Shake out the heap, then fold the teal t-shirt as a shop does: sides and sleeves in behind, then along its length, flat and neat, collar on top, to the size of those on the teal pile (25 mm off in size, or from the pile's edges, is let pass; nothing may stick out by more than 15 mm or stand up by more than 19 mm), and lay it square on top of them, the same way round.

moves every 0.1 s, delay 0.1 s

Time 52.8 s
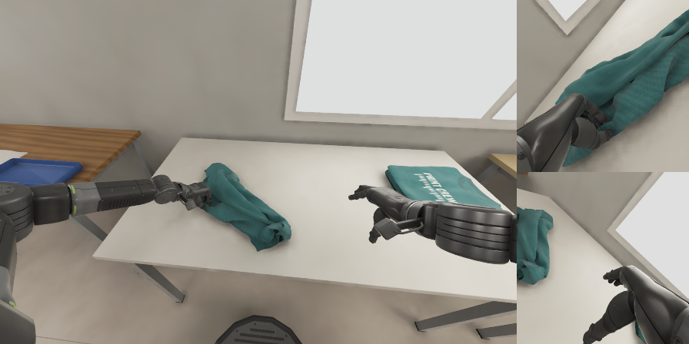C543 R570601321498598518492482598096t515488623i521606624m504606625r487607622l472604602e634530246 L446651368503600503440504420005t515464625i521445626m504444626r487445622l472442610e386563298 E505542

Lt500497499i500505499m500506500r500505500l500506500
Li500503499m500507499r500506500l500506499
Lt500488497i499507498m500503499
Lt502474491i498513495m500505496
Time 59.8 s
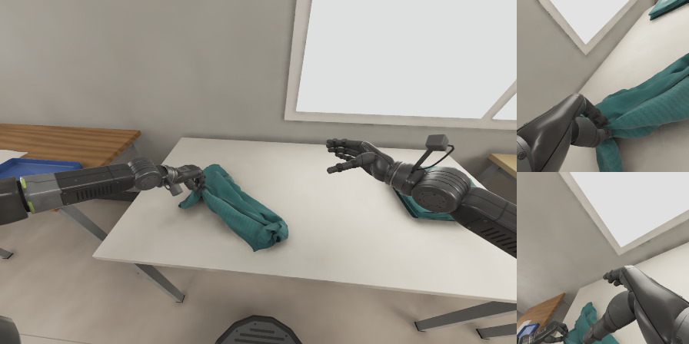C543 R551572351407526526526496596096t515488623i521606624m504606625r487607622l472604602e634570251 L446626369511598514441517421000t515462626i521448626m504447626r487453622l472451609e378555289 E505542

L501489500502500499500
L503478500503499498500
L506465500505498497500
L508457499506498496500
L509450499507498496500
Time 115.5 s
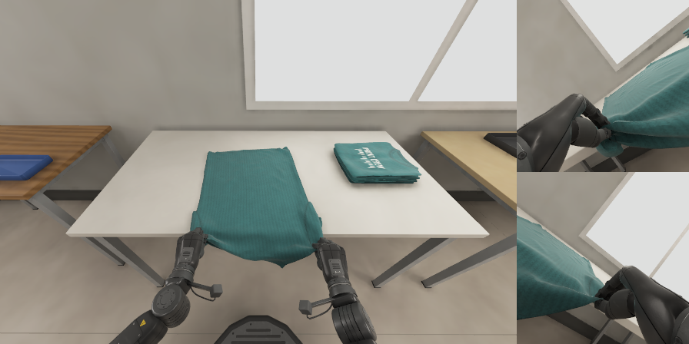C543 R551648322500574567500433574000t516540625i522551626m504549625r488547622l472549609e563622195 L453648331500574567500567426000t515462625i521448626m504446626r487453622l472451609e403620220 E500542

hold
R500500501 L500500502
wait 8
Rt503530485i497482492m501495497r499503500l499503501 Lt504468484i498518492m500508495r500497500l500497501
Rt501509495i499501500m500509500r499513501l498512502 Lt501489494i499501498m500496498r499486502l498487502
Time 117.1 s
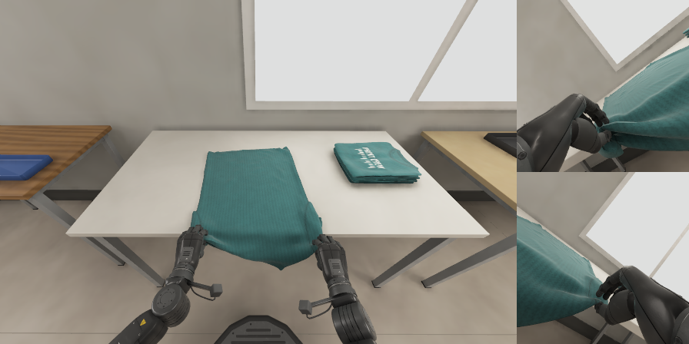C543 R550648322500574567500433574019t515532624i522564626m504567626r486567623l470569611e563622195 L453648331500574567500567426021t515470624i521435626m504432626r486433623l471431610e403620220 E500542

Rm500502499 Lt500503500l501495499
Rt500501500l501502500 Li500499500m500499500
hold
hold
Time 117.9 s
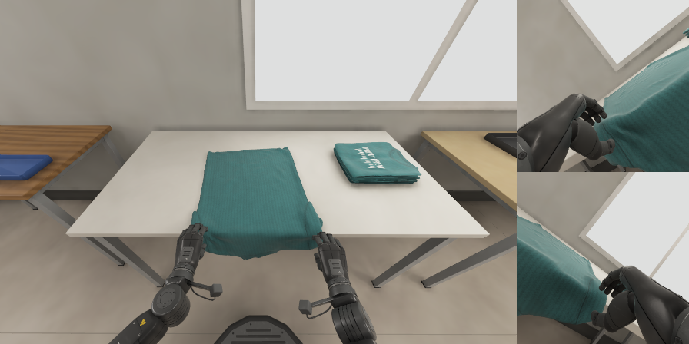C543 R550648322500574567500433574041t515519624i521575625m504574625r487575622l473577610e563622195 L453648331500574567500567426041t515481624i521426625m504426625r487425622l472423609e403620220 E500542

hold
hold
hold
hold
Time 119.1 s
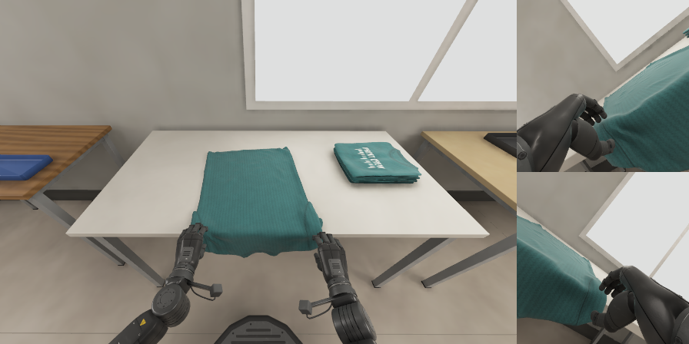C543 R550648322500574567500433574041t515519624i521575625m504574625r487575622l473577610e563622195 L453648331500574567500567426041t515481624i521426625m504426625r487425622l472423609e403620220 E500542

hold
hold
hold
hold
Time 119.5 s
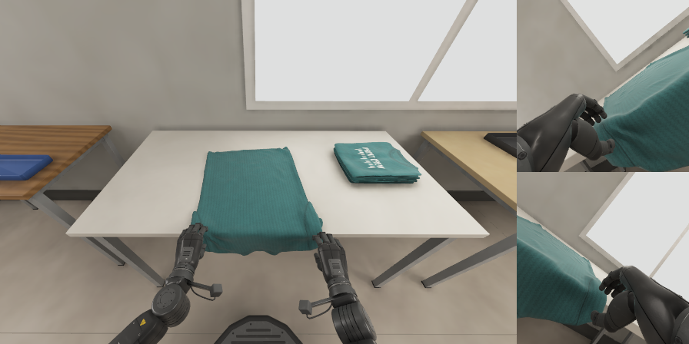C543 R550648322500574567500433574041t515519624i521575625m504574625r487575622l473577610e563622195 L453648331500574567500567426041t515481624i521426625m504426625r487425622l472423609e403620220 E500542

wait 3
R502499501 L500499501
R507493499 L495495496
R515486498 L488488491
R523476499499499500500 L479478489499501500500
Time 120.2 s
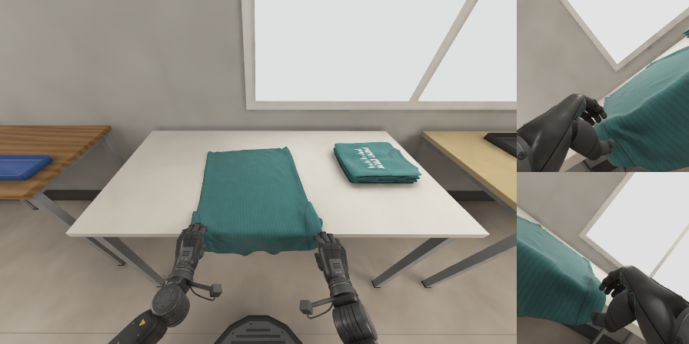C543 R551648322500574567500433574041t515519624i521575625m504574625r487575622l473577610e564622195 L453648331500574567500567426041t515481624i521426625m504426625r487425622l472423609e402619220 E500542

R528468503499497500500 L474470492499502500500
R527464513499494500500 L474464504499505500500e456463510
R525464523499493500500 L477462515499507500500e453459524
R520465531498492500500 L480461525498509501500e456457533
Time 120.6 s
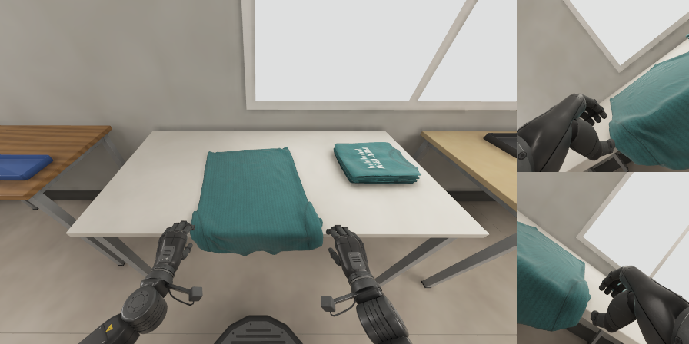C543 R561636323497575566497433575041t515519624i521575625m504574625r487575622l473577610e586618199 L443637328503575566497566425041t515481624i521426625m504426625r487425622l472423609e389609219 E500542

R516467534498492500500 L482463529498509501500e463456534
R511468535497490499500 L485464531497511501500
R506469534496488498500 L488468530495512501500
R502471534494487497500 L490471531494514503500
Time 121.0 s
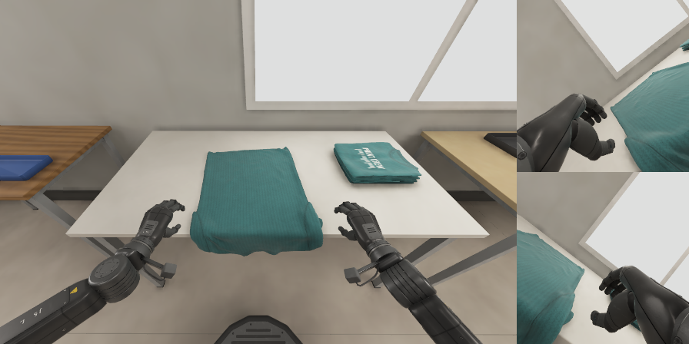C543 R567623335490577563487436576041t515519624i521575625m504574625r487575622l473577610e613608218 L436623338511577563486564424041t515481624i521426625m504426625r487425622l472423609e373591233 E500542

R501473533493486497500 L490473531493514504500
R502478530493487497500 L491477529493513503500e491465527
R502482526494489497500e518458540 L493481525494511502500e496478522
R501484524495490497500e509472533 L495483523495510502500e499484521
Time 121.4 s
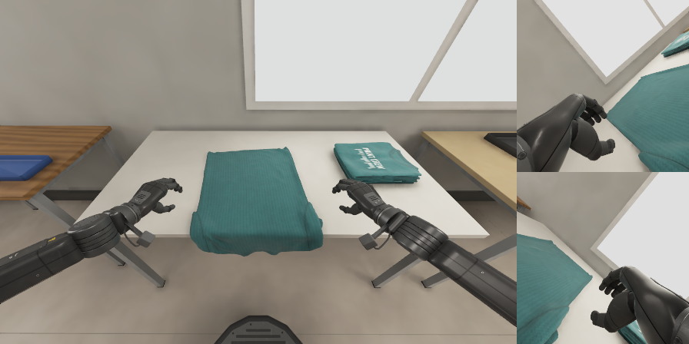C543 R568613347482583554471444577041t515519624i521575625m504574625r487575622l473577609e631587240 L432613348517583553469556423041t515481624i521426625m504426625r487425622l472423609e366573246 E500542

R500485522495490497500e503482529 L496484522495509502500
R500485522495490498500e499488527 L496485521495509502500
R499486522495490498500e496496526 L496486521495510502500
R499485523495490498500e493500528 L496484523495511503500
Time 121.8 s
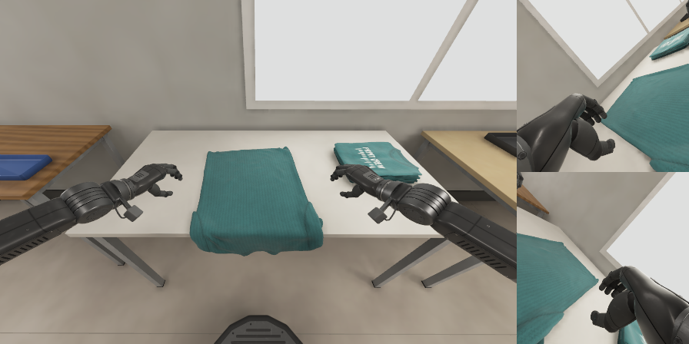C543 R568608355480587546459450577041t515519624i521575625m504574625r487575622l473577609e633578252 L431607356521587545459550424041t515481624i521426625m504426625r487425622l472423609e366566254 E500542

R498485524494488497500e490504531 L497484524494512503500
R499483525493487497500 L498483525494513503500
R498483526493486497500 L499483525493514503500
R497483525493485496500 L501482524493515504500
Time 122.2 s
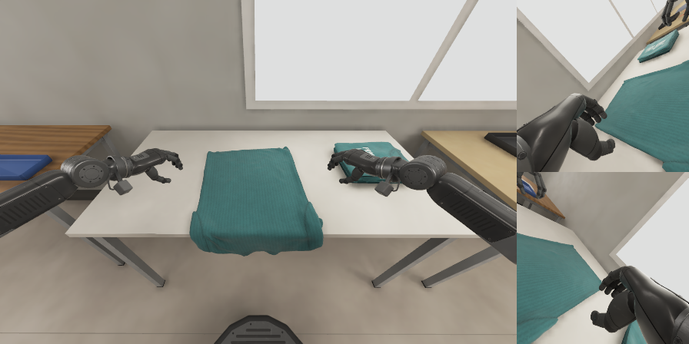C543 R568601365477591534445459573041t515519624i521575625m504574625r487575622l473577609e629579264 L429601366523591533444541428041t515481624i521426625m504426625r487425622l472423609e369566264 E500542

R496483522494485494500 L502483521494515505500
R494483519495485493500 L502484519495515506500
R492484518495485493500 L503484517495515507500
R489485517495485493500 L505484516495515508500
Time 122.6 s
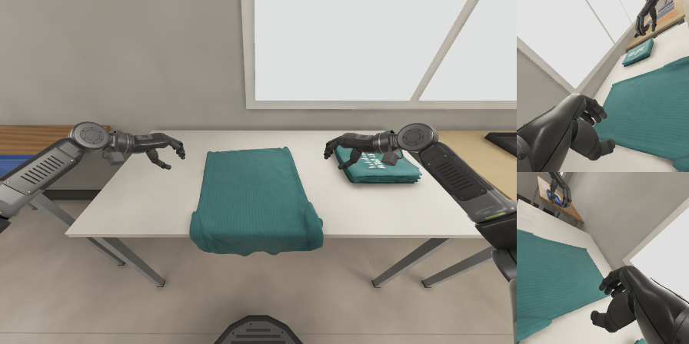C543 R566595374478595521428470563041t515519624i521575625m504574625r487575622l473577609e620578281 L429595374523595520428530438040t515481624i521426625m504426625r487425622l472423609e376568279 E500542

R488486516495486492500 L507486515495514508500
R486487514496486492500 L508487514496514508500
R485487513496485492500 L509488513496515508500
R485489510496487493500 L509489510496513507500
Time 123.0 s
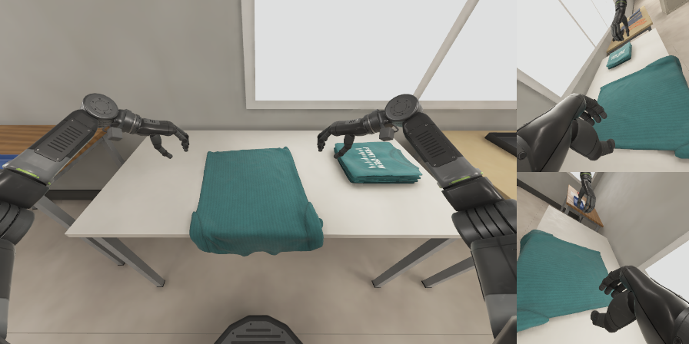C543 R562590380485598510414482548041t515519624i521575625m504574625r487575622l473577610e609572296 L431590380516598510414518453040t515481624i521426625m504426625r487425622l472423609e387564293 E500542

R487491507497490494500 L508492507497510506500
R492494503498494496500 L505494503498506504500
L503496500499503502500
R500498499500499500500
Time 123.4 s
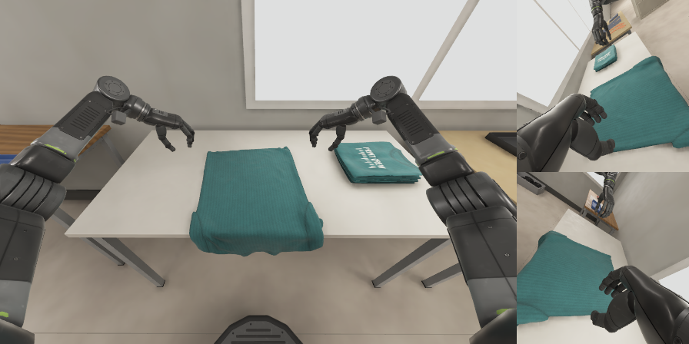C543 R557587383492600503407491535041t515519624i521575625m504574625r487575622l473577609e599566305 L434587384509600503407509465040t515481624i521426625m504426625r487425622l472423609e397559302 E500542

hold
hold
R500499499
hold
R500499497 L500499498
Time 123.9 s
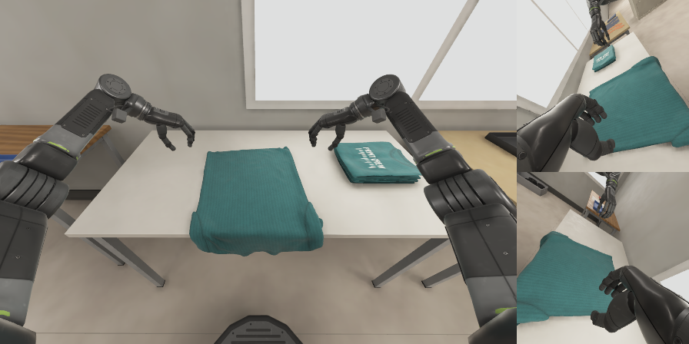C543 R557587384492600503406491534041t515519624i521575625m504574625r487575622l473577609e599565305 L434587384508600503406509466040t515481624i521426625m504426625r487425622l472423609e397558303 E500542

R500499496 L500499497
L500498497
hold
L501499498
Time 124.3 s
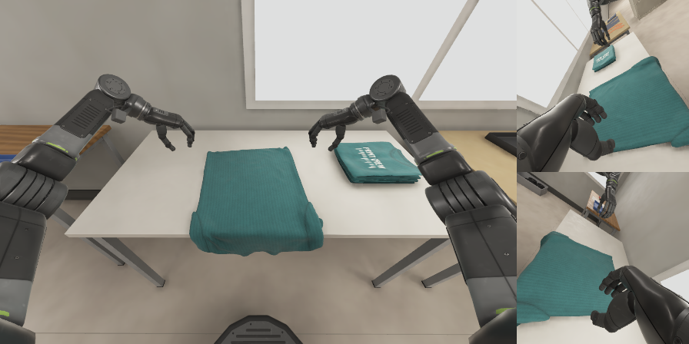C543 R557587383492600503406491534041t515519624i521575625m504574625r487575622l473577609e599566305 L434587383508600503406509466040t515481624i521426625m504426625r487425622l472423609e397558303 E500542

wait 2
R500502499e497505502 L500503499e503507502
R500510499e494517504 L500510499e506520504
R500519499e492529504 L501519499e507533506
R500526500e493534504 L501526499e507539506
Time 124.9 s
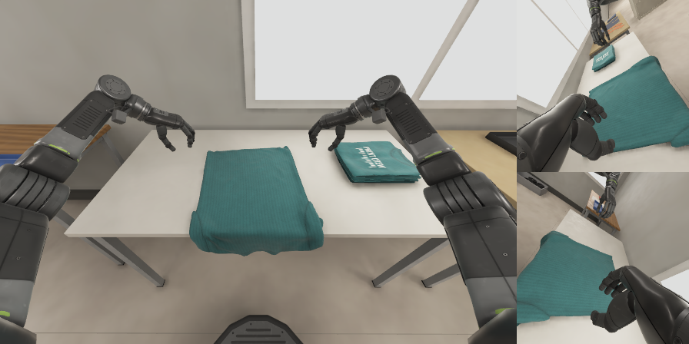C543 R557587383492600503406491534041t515519624i521575625m504574625r487575622l473577609e599567305 L434588383508600503406509466040t515481624i521426625m504426625r487425622l472423609e397561303 E500542

R500525500e495532504 L501525499e506536505
R500522499e496528504 L500521499499500500500e504530505
R500517498500500500500e498525505 L500517499e503526505
R500520498e498528505 L500520499e502530505
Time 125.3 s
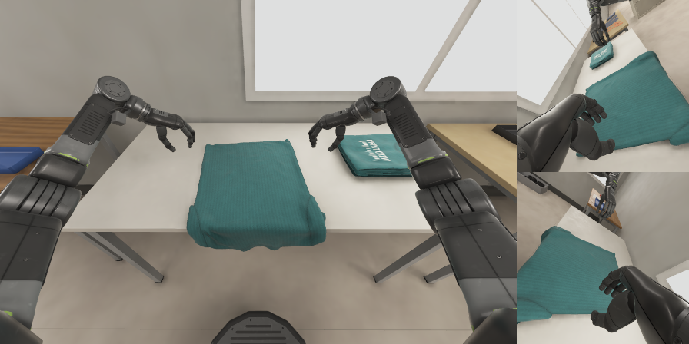C544 R557590381492600503406491534041t515519624i521575625m504574625r487575622l473577609e597572304 L434589381508600503406509466040t515481624i521426625m504426625r487425622l472423609e399567302 E500542

R500522499e497530505 L501522499e502533505
R500521499e498530505 L501521499e502532505
R500519499e498528505 L500519499e502531505
R500518499e498528506 L500518498e502531505
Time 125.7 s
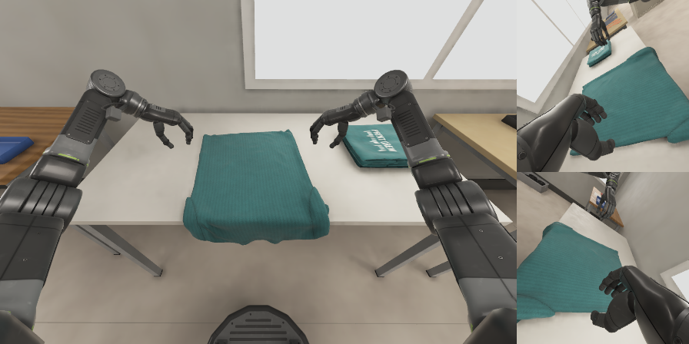C546 R557589377492600503406491534041t515519624i521575625m504574625r487575622l473577609e596574302 L434589377508600502406508466040t515481624i521426625m504426625r487425622l472423609e400570300 E500542

R500517498e498528506 L500517498e502531506
R500511498e498525507 L500511498501501500500e502528507
R500503498e497515506 L500503498e503517506
R500497498 Le503506503
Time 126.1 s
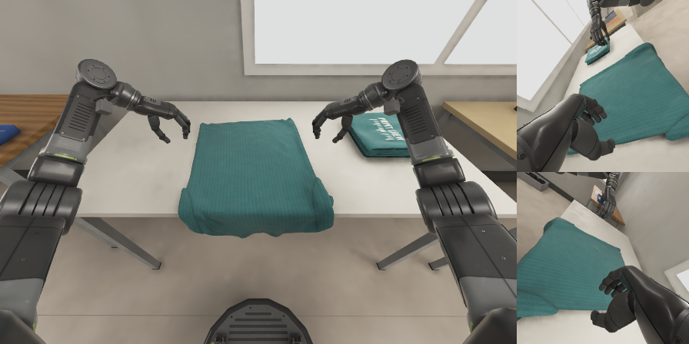C548 R557586372492600503406491534041t515519624i521575625m504574625r487575622l473577610e596576299 L434586373508600502406509466040t515481624i521426625m504426625r487425622l472423609e400572297 E500542

L501496498
hold
hold
L500501500
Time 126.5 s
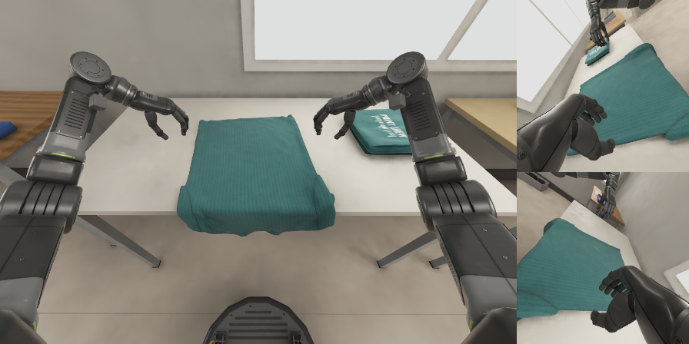C548 R557584371492600503406491534041t515519624i521575625m504574625r487575622l473577609e596576299 L434584372508600503406509467040t515481624i521426625m504426625r487425622l472423609e400572297 E500542

B502500500
B508501500
B518502500
B527503500
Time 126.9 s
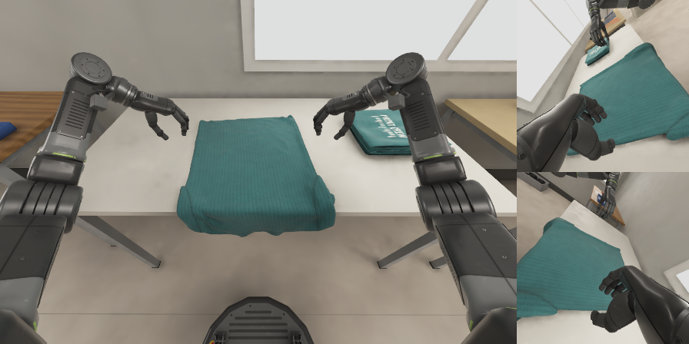C548 R557584372491600503406491534041t515519624i521575625m504574625r487575622l473577609e596576300 L434584372508600503406509467040t515481624i521426625m504426625r487425622l472423609e400572298 E500542

B536503500
R500501502 B543504500
B548505500
B552506500
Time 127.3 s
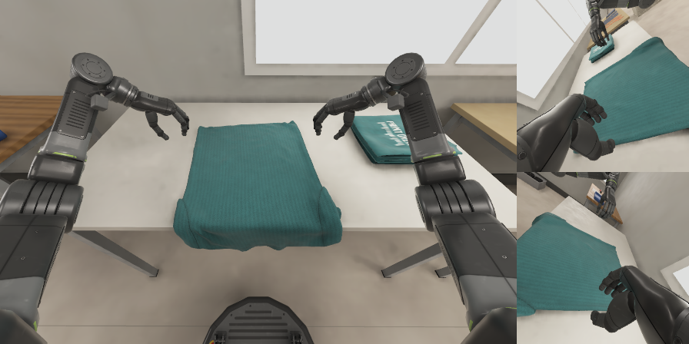C548 R557584372492600503406491534041t515519624i521575625m504574625r487575622l473577609e595576300 L434584372508600503406509467040t515481624i521426625m504426625r487425622l472423609e401572298 E500542

B556506500
B558506500
B557506500
B555505500
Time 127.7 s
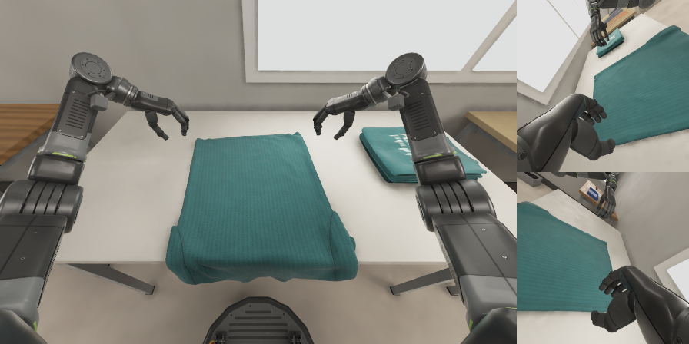C548 R557584372492600503406491534041t515519624i521575625m504574625r487575622l473577609e596576300 L434584372508600503406509467040t515481624i521426625m504426625r487425622l472423609e401572298 E500542

B552505500
B547505500
B540504500
B533503500
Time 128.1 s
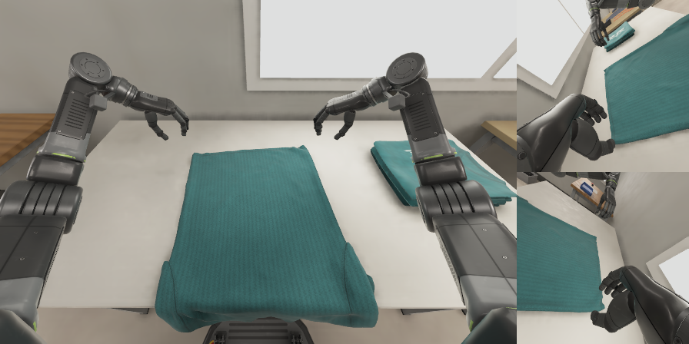C548 R557584371492600503406491534041t515519624i521575625m504574625r487575622l473577610e596576298 L434584371508600503406509467040t515481624i521426625m504426625r487425622l472423609e400572297 E500542

B524503500
B516502500
hold
hold
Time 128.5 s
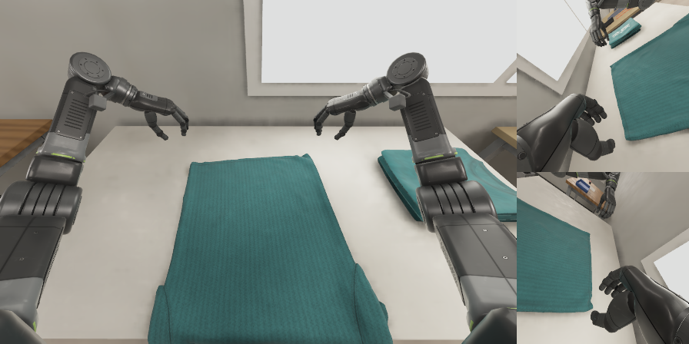C548 R557584371492600502406491534041t515519624i521575625m504574625r487575622l473577609e596576298 L434584371508600503406509467040t515481624i521426625m504426625r487425622l472423609e400572296 E500542

hold
hold
hold
hold
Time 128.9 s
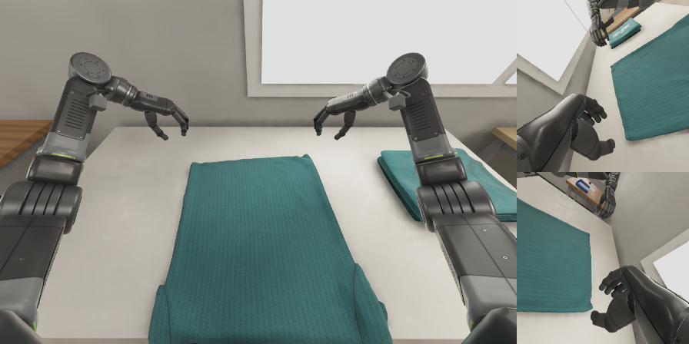C548 R557584372492600503406491534041t515519624i521575625m504574625r487575622l473577609e596576300 L434584372508600503406509467040t515481624i521426625m504426625r487425622l472423609e400573298 E500542

hold
hold
hold
hold
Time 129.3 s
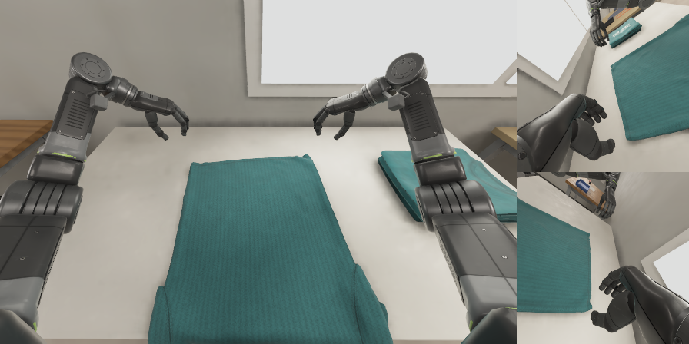C548 R557584372492600503406491534041t515519624i521575625m504574625r487575622l473577609e596576299 L434584372508600503406509467040t515481624i521426625m504426625r487425622l472423609e400572297 E500542

hold
R498505502501498499500 L502505498501501501500
R495512506502495498500 L505513496502503502500
R492521510503491497500 L508523494502505503500
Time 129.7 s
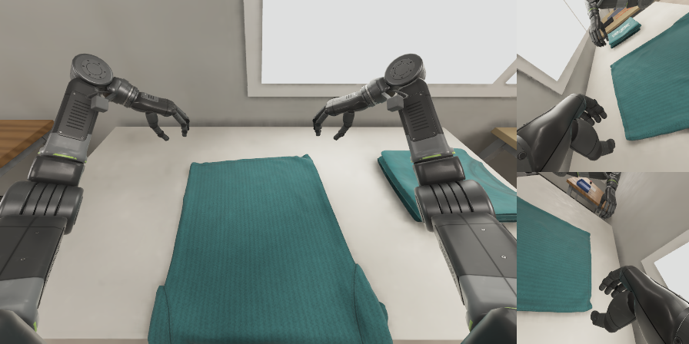C548 R556586372492600503406492532041t515519624i521575625m504574625r487575622l473577609e595576299 L435586372508600504406508468040t515481624i521426625m504426625r487425622l472423609e400573297 E500542

R491526513503488496500 L509528494503506503500
R490531512504487496500 L509532495504507504500
R491532510504487496500 L509533495504507504500
R493533506504488496500 L508533496503506503500
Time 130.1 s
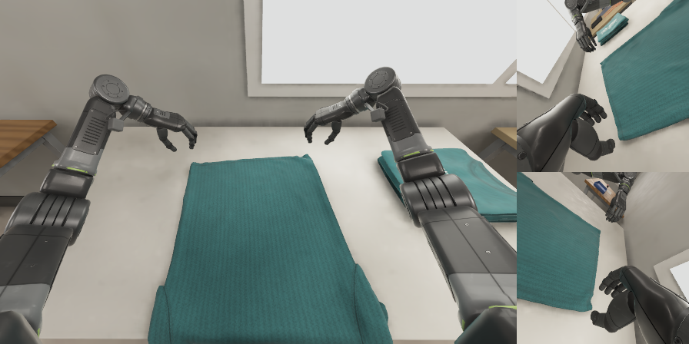C548 R553597377497600506402495517041t515519624i521575625m504574625r487575622l473577609e590576302 L438598370503600507403505476040t515481624i521426625m504426625r487425622l472423609e400579295 E500542

R493534503504488496500 L507533496503506503500
R494535501503493497500 L505534498
R495534500 L505533498
R498529499 L503528499
